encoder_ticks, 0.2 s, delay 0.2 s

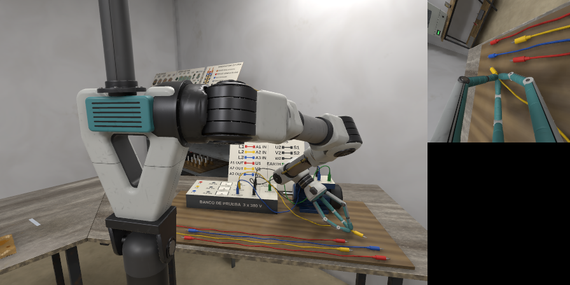R joints 74 45 -113 78 67 -102 -18, 482 -552 942, -40 -66 -63, 33 54 -78, 1, tips 0 -8 199, 6 1 201, -7 1 201. Torso joints 524. Base. Camera -462 -307 1461, 94 26 -21, 26 -97 -3
2895,2564,759,2930,2816,884,1839,1,0,-8,199,6,1,201,-7,1,201,524,0,0,2048

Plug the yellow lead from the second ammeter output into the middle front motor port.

2933,2595,776,2986,2820,834,1837,35,0,14,190,-25,-15,184,24,-14,185,524,0,0,2048
